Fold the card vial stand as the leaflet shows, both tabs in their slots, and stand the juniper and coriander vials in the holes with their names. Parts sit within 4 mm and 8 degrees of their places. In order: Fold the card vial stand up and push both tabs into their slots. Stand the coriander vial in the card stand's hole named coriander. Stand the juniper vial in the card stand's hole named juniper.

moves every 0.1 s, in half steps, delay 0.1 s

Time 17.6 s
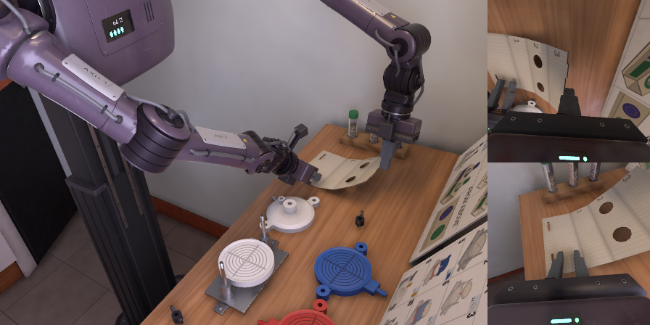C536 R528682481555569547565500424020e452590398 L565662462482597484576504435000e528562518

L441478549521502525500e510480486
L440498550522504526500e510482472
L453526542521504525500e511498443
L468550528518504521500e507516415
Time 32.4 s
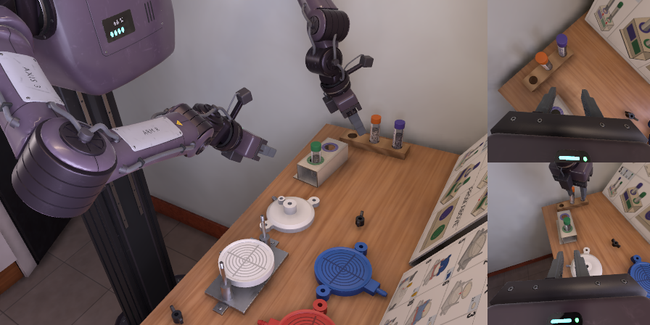C536 R499642456556567549565500424020e439569352 L563654493542591505512500401050e515549551

L597500528
L594500528e518502476
L583500525e520500473
L560498519
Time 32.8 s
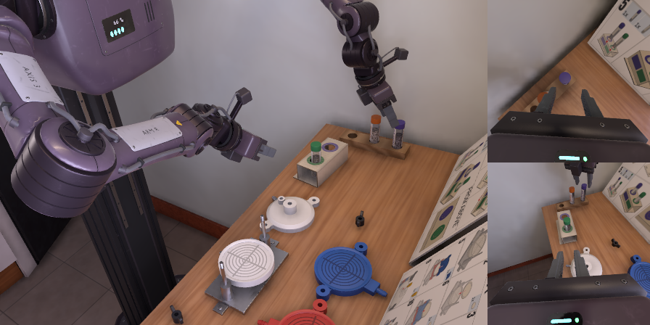C536 R499642456556567549565500424020e439569352 L584655499542591505512500401050e518549547

L535498511
L515496505
L503498501
hold
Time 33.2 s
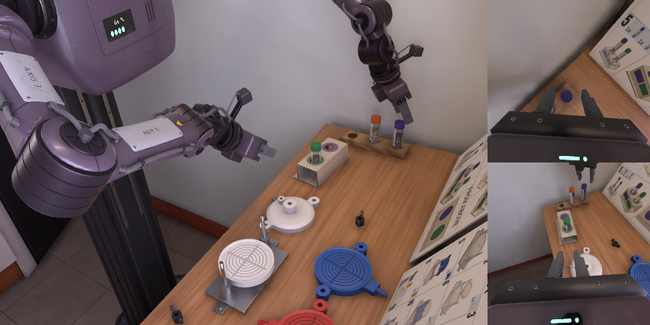C536 R499642456556567549565500424020e439569352 L590655501542591505512500401050e519549545

hold
hold
L497514502
L498530504
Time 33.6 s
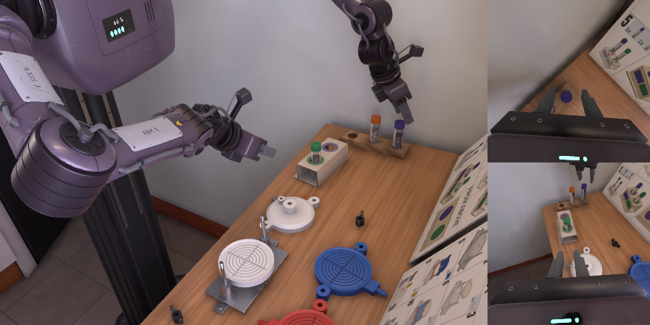C536 R499642456556567549565500424020e439569352 L590657501542591505512500401050e520550545

L498542504
L499546503
L499540503
L498528501
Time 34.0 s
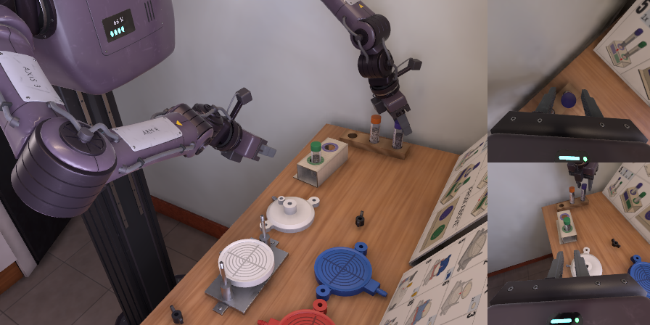C536 R499642456556567549565500424020e439569352 L590667502542591505512500401050e521554541

L496512500
hold
L497496499
L497496499500500500473
